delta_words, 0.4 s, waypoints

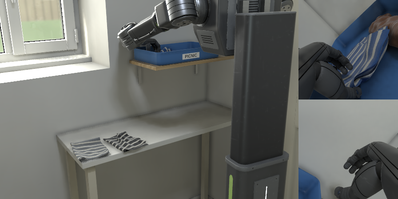R 294 117 1789, -20 74 64, -22 -67 71, 35, tips 12 16 104, 17 63 105, 3 63 105, -10 63 102, -23 65 92. L 25 258 1737, 34 91 25, -73 42 -53, 33, tips 12 -17 104, 17 -62 105, 4 -62 105, -11 -62 102, -23 -64 92. Base. Camera 1420, -1 29 96, 100 3 0

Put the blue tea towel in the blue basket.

R right 0 open 1t500500500i500501500r500500500l500499500 L up 4 near 1 open 5t500503500i500498500m500497500r500497500l500498500
